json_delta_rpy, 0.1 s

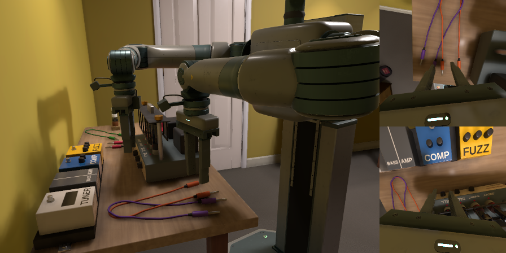R 589 -153 104, 0 0 -100, -51 -86 0, 38. L 477 78 72, 0 0 -100, 5 -100 0, 50. Base. Camera 797 628 377, -46 -85 -26, -87 49 -3

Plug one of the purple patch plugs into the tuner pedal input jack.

{"right": {"position": {"x": -0.7, "y": 1.7, "z": -0.2}, "rotation": {"roll": 0.0, "pitch": 0.0, "yaw": 1.1}}, "left": {"position": {"x": -1.3, "y": 1.1, "z": -0.2}, "rotation": {"roll": 0.0, "pitch": -0.1, "yaw": -1.2}}}
